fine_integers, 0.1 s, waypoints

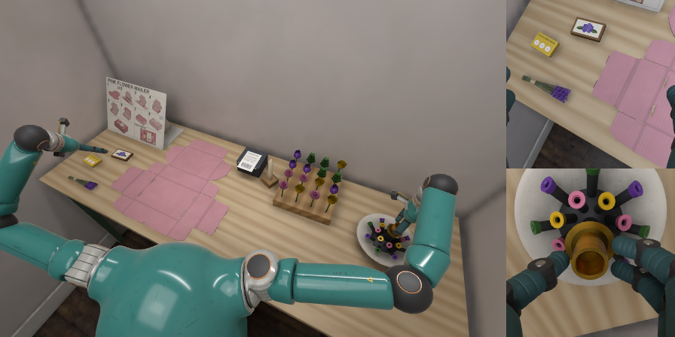R 320 -692 146, 0 1 -100, 79 -61 0, 35, tips 0 -27 145, 12 26 146, -12 25 146. L 457 465 302, 60 23 -77, 8 -97 -23, 126, tips 0 75 145, 12 -74 147, -12 -74 147. Base. Camera -89 -236 898, 64 8 -76, 10 -100 -2
32031,-69239,14616,-28111,-13892,-70,3480,0,-2666,14537,1151,2555,14642,-1152,2494,14615,45671,46506,30231,-27449,36,-9271,12610,0,7512,14545,1151,-7407,14654,-1152,-7407,14654,0,0,0

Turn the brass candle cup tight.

31863,-69215,14615,-18425,-25398,-160,3573,0,-2674,14531,1152,2513,14632,-1151,2510,14611,45641,46477,30194,-27511,64,-9120,12610,0,7515,14544,1152,-7407,14654,-1151,-7407,14654,-30,-20,-4
